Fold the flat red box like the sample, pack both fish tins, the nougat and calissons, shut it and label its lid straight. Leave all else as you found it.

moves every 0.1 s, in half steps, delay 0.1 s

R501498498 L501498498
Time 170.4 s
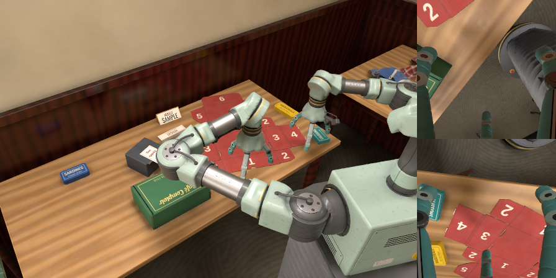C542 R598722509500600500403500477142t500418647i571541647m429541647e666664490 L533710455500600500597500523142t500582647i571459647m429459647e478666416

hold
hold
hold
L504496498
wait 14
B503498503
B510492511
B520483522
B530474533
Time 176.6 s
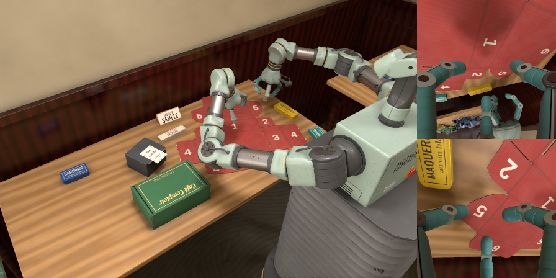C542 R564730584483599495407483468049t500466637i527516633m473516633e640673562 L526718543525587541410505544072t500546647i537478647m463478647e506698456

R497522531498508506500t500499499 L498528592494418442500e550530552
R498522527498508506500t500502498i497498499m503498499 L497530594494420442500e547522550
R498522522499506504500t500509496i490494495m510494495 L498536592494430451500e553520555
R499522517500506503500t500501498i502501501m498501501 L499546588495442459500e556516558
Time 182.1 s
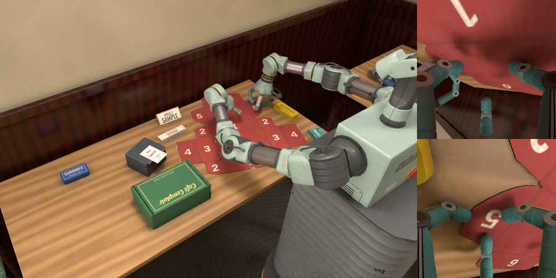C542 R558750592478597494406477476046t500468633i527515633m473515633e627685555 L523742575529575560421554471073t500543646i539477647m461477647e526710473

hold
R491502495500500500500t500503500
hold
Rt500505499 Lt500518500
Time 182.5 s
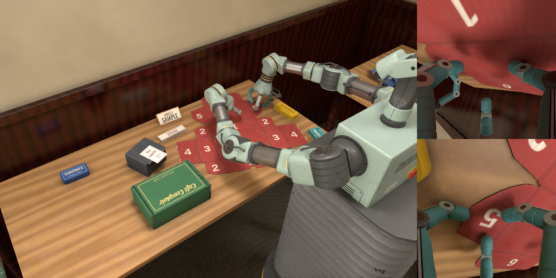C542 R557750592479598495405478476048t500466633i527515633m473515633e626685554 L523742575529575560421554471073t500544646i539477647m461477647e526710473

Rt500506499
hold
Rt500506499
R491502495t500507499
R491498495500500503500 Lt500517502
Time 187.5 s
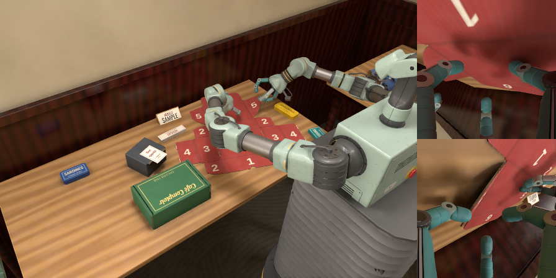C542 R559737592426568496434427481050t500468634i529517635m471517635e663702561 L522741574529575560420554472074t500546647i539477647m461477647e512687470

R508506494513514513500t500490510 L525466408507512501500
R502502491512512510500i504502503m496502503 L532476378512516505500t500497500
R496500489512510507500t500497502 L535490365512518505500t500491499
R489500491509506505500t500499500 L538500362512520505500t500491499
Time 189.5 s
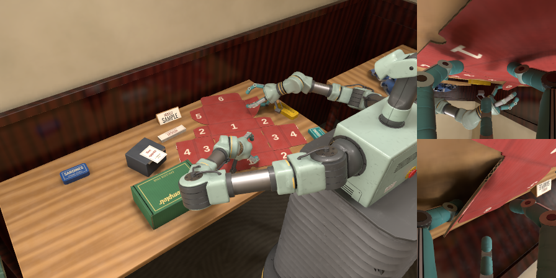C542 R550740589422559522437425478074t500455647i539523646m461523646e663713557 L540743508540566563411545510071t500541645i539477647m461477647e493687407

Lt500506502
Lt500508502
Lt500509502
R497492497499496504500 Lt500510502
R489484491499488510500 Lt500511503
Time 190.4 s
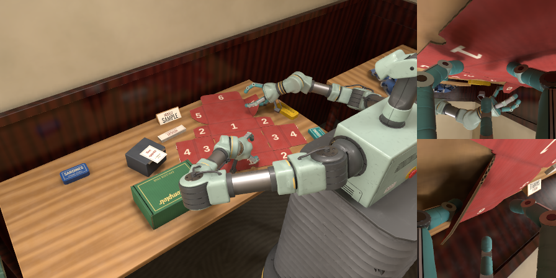C542 R547737587417554516444422473075t500453647i539523646m461523646e662713556 L540743508540566564411544510071t500541646i539477647m461477647e493687407

R478440461503464513500 Lt500513502
R497426448508456512500t500505499 Lt500514501
R514418433515448510500t500506500
R524418421519444508500t500507500 Lt500514501
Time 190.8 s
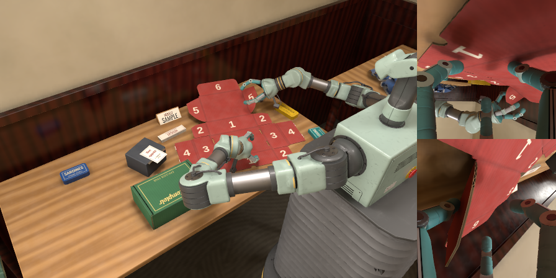C542 R543728581412548500456419462077t500451646i539523646m461523646e661709558 L540743508540566564411543511072t500543647i539477647m461477647e493686407

R528426414522442505500t500508500 Lt500514501
R530434405525442505500t500508499 Lt500515501
R531448398530444504500t500508499
R531462395537448505500t500508499
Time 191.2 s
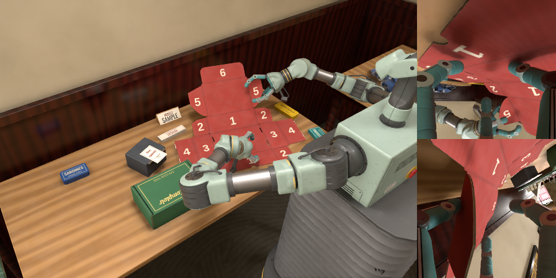C542 R548716568414546479474424440076t500453647i539523646m461523646e664703561 L540743508539566564410543511073t500544646i539477647m461477647e493686407

R529478397543454505500t500508500 Lt500515501
R530488399547458506500
R530498402550462508500
R529510407551466514500 Lt500514501
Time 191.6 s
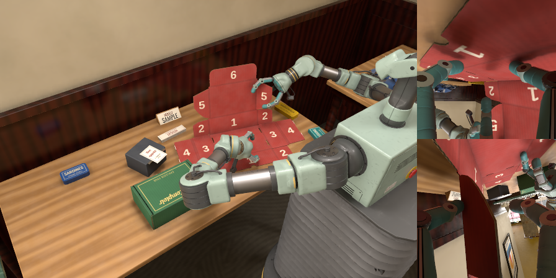C542 R554711552420550468495440420073t500456646i539523646m461523646e668699563 L541743508540566564410543511074t500545646i539477647m461477647e493687407

R531520411551470517500t500504500
R531526414551470520500t500503500 Lt500513501
R531532416551474520500t500502500
R527538421548478517500
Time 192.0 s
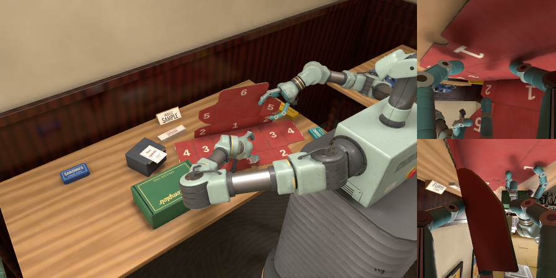C542 R559714537421553469514467407073t500457647i539523646m461523646e673700563 L541743508540566564411543511074t500545646i539477647m461477647e493687407

R525544427545484514500
R523546436541486513500t500503499 L505518494t500512501
R519542443535488511500t500502499
R516540453531490510500
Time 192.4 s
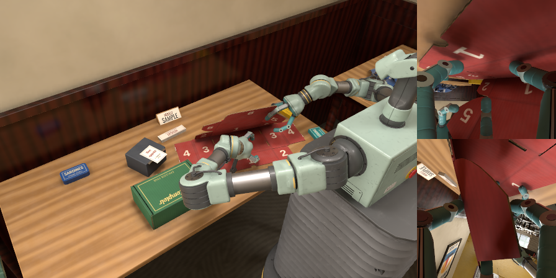C542 R563721526419553475527496404073t500456647i539523646m462523646e676704561 L541743508540566564411544511074t500545646i539477647m461477647e493687407

R511532462523494506500
R508522475515496504500 Lt500511501
R500500500498500499500
R489472532475506492500m498499500e498468514
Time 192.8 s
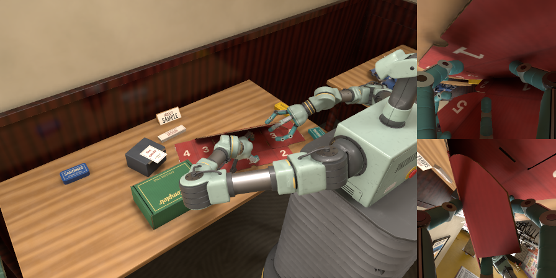C542 R565726519417553480531512406074t500454647i539523646m462523646e677709559 L541743508540566564411544511073t500544646i539477647m461477647e493687407

R480446561458512485500t500505499
R475434576447516482500t500504500
R473438579443518481500 Lt500511501
R471450578444522482500
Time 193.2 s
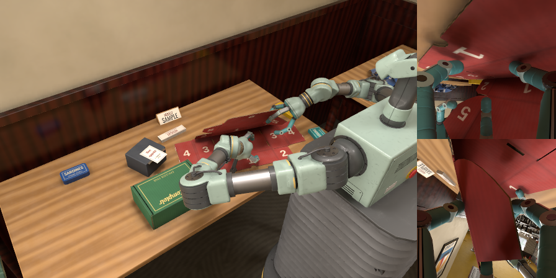C542 R562720527419553474526493404073t500457646i539523646m461523646e676703561 L541743508540566564411544511073t500544646i539477647m461477647e493687407

R470460576446524481500
R470468576449526480500t500499500 Lt500511502
R470474579449528483500m500499501
R470484579449530486500t500498500m501500500
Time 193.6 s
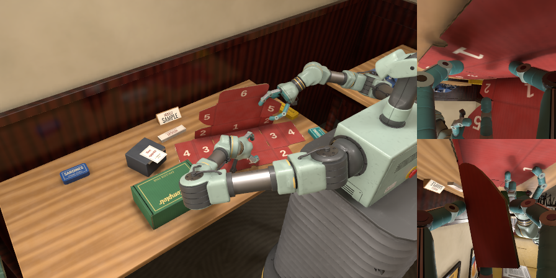C542 R557713540422553468511461409072t500458646i539523646m460522646e671699563 L540743508540566564411544511073t500544646i539477647m461477647e493687407

R473492585451532490500 Lt500511501
R479502584452536491500t500498500
R500506581457536490500
R527508570460536485500
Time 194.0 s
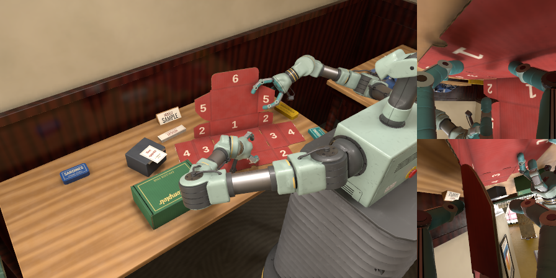C542 R552711554420549467492436424073t500456646i539523646m461522647e667699563 L540743508540566564411544511073t500544646i539477647m461477647e493687407

R557502553468530486500
R579492530476522488500
R590482511482514493500
R594476500487510494500
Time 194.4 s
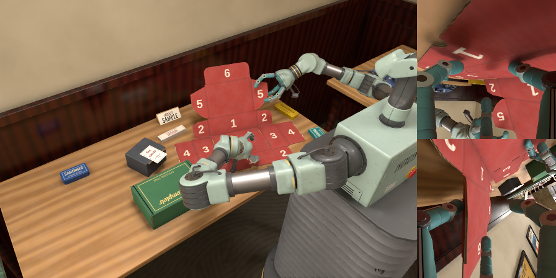C542 R559712564418550472474423441073t500455646i539523646m461522646e674699563 L540743508540566564411544511073t500544646i539477647m461477647e493687407

R579480496490506497500
R549486497494504498500
hold
hold
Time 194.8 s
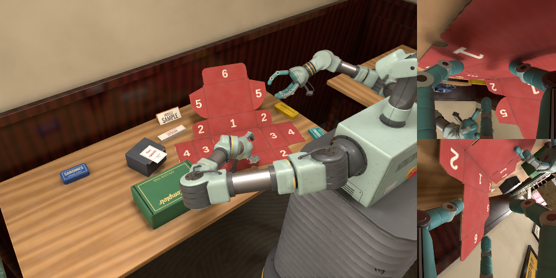C542 R573709564418550472469420448073t500455646i539523646m461522646e686697562 L541743508540566564411543511073t500544646i539477647m461477647e493687407

Lt500510501
hold
hold
hold
R498498499
Lt500510502
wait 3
R511498475t500507493i493496491m507496491 L507506495491500495500
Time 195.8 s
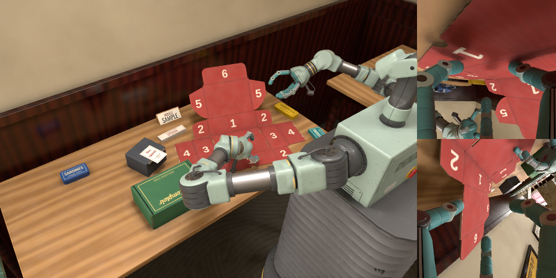C542 R573709564418550472469420448073t500455646i539523646m461522646e687697562 L540743508540566564411543511073t500544646i539477647m461477647e493686407

R522498448t500512490i490494488m511494487 L505496497488502493500
R533502418501498498500t500512488i491495490m509495490 L504482498485504493500
R532506399505494494500t500509497i494497499m506497499 L500472503482506493500
R509518390517482486500t500496502i499499497m501500497 L493464515481508495500
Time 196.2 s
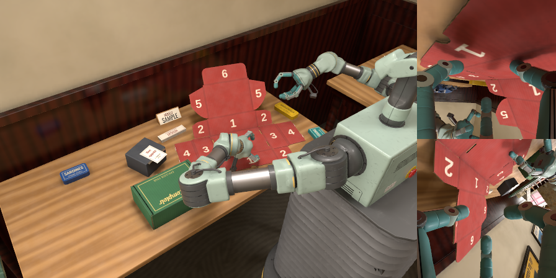C542 R576709558418550473469420448050t500467636i529517636m471516635e691698561 L541742508542568560411545510075t500547648i539477647m461477647e492685408

R483534389529472475500t500497500i499499497m501500497 L487460528478512495500t500498499
R458546394537464468500t500499496 L479470540475512495500t500493499
R446552400542460465500t500504496i498499498m502499498 L473480551475514495500t500493499
R440554403544460464500t500510495i490494495m510494495 L471490554475514495500
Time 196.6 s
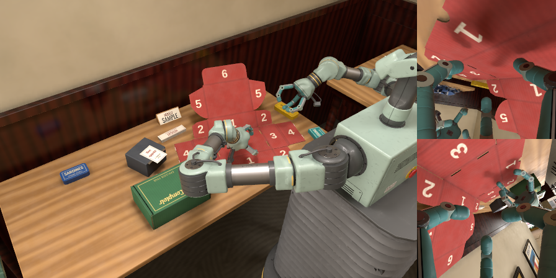C542 R575714540428563470468432434048t500466635i527515633m473515633e685695563 L539737511547573549413549509077t500550647i539477647m461477647e492681416

R440552403545458462500t500501499i501500500m499500500e336442511 L469494555475514495500
R440552403545460462500i503502501e325436497 L472496552477512496500t500499500
R442552401546460463500 L473498551478512498500
R442554401545460462500t500499500 L477498546480510499500
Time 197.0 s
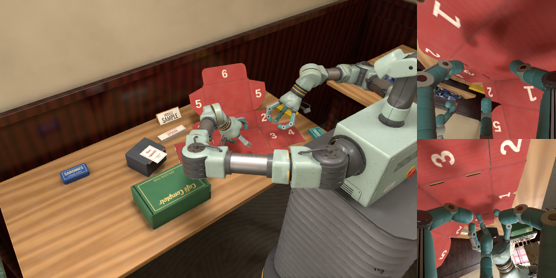C542 R565724524451583474475458413042t500470632i525514632m475514632e658687565 L533736520553578534416553509074t500546647i539477647m461477647e493679431

R442554401544458464500 L478498544481510497500
R442554404544460464500 L479500540481510497500
R443554406542460465500 L482500537484508497500
R448548412540464468500 L485500534486508498500
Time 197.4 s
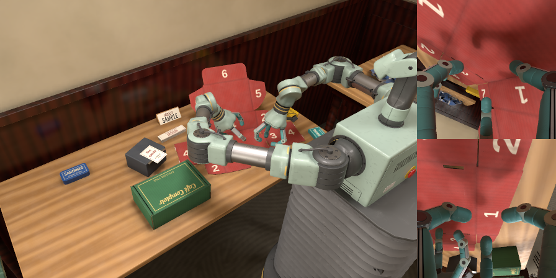C542 R556734508475596488491486401046t500469633i527515632m473515632e627677556 L529737528556580522417556508074t500545647i539477647m461477647e497678445

R455544420536468473500 L486498530487506500500
R463536432531472476500 L488498527489506501500
R473528446524478481500 L491496524490506499500
R483516465516486487500
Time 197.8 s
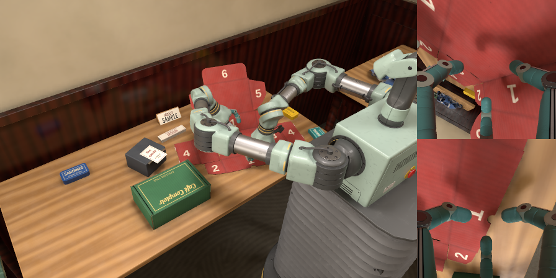C542 R548743494493599507511508401046t500469633i527515632m473515632e603671537 L526737533558581513418557507074t500545647i539477647m461477647e502676456

hold
R500500494 L502498501
hold
hold
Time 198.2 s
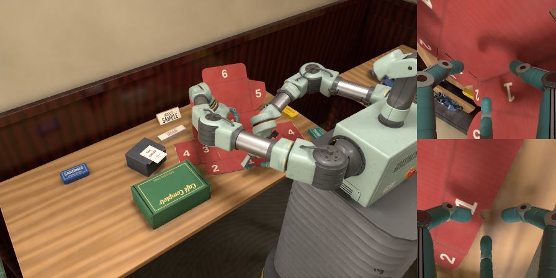C542 R546745490498599514517514403046t500469633i527515632m473515632e596670529 L525737535558581510419558507074t500545647i539477647m461477647e504676461

hold
hold
R503498500
R504498501 L506498500
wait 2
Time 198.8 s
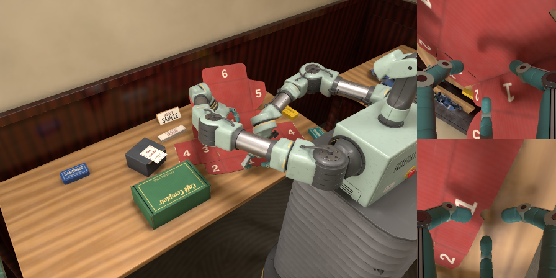C542 R546745490498599514517514402046t500469633i527515632m473515632e597670529 L525737535558581510419558506074t500545647i539477647m461477647e504676461

L504498498
hold
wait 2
R504498498 B500501499
R506498500500498500500 L504496498500498500500 B500502497
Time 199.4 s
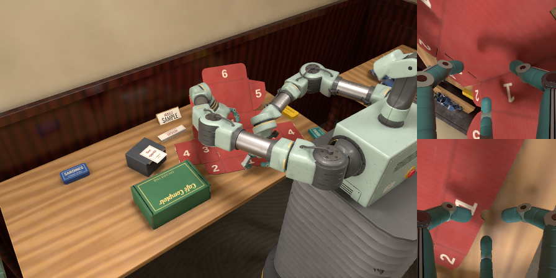C542 R546745490498599514517514402046t500469633i527515632m473515632e597670529 L525737535558581510419558507074t500545647i539477647m461477647e504676461

L503496497 B499504496
R506498500500496500500 B499505495
R506496500 L501496496500498500500 B499506494
R507496501500496500500 L503498497500496500500 B499507492
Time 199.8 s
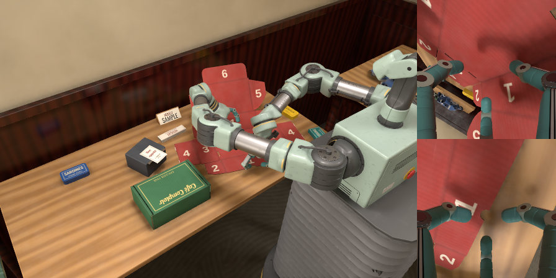C542 R546745490498599514517514402046t500469633i527515632m473515632e597670529 L525737535558581509419558507074t500545647i539477647m461477647e503676461

R509498502499496502500 L503498497500494500500 B498508491
R510498501500494500500 B498509490
R510498501500494500500 L502496494500494500500 B498510489
R510496501500494500500 L502496494500494500500 B498511488
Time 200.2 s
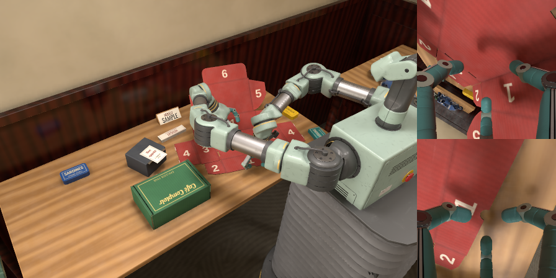C542 R546745490498599513517513402046t500469633i527515632m473515632e598670528 L525737535559581509419558507074t500545647i539477647m461477647e501676460

R510498501500494500500 L501498496500494500500 B498512487
R512498502500494500500 L501496496502494501500 B498513486
R512498502500494500500 L502496494499492502500 B498513485
R513496503500492500500 L502496494499492502500 B498514484
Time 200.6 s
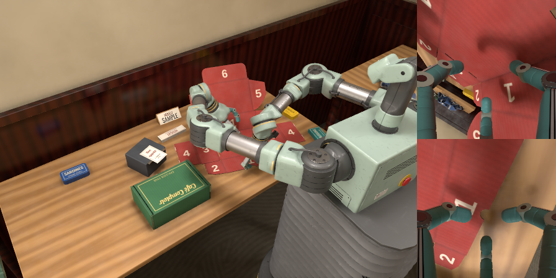C542 R546745490498599513517513402046t500469633i527515632m473515632e598669527 L525737535559581509419558507074t500545647i539477647m461477647e497677460

R514496502500492500500 L501496496500492500500 B498515483
R514496502500492500500 L501498496500492500500 B497516482
R513498500500492500500 L501498493500492500500 B497516482
R516498500502490501500 L501498493500490500500 B497517482
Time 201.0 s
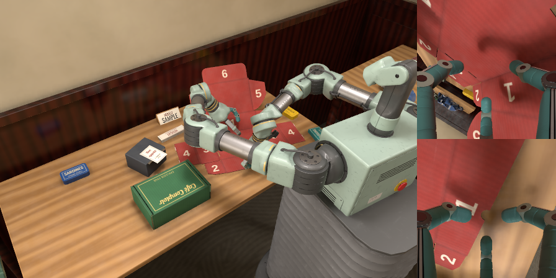C542 R546745491498599513517513402046t500469633i527515632m473515632e599669526 L525737535558581509419558507074t500545647i539477647m461477647e492677460

R516498500502490501500 L501496493500490500500 B497517482
R514498502500490500500 L500498494500490500500 B497517481
R514498502500492500500 L502496494500490500500 B497517481
R516498503500490500500 L502496494502490501500 B497518480
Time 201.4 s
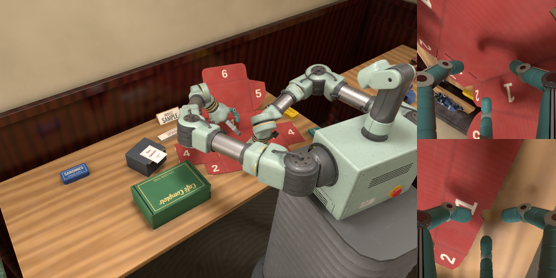C542 R546745490498599514517514402046t500469633i527515632m473515632e601668524 L525737535558581509419558507074t500545647i539477647m461477647e487677460

R516498503500490500500 L501498493502490501500 B497518480
R514496502500490500500 L499498492500492500500 B497518480
R514498502500492500500 L501498493500492500500 B497517481
R516498503500492500500 L502496494500492500500 B497517481
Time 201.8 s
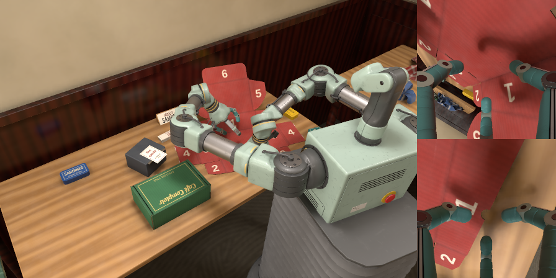C542 R546745490498599514517514402046t500469633i527515632m473515632e602668521 L525737535558581509419558507074t500545647i539477647m461477647e481677461

R517498501500490500500 L502496494500490500500e494498492 B497517481
R516496500500490500500 L501496493500490500500e494498492 B497517482
R513496500500490500500 L500498494500490500500e495496496 B498516482
R512496502500492500500 L501496493500492500500e495500493 B498516483
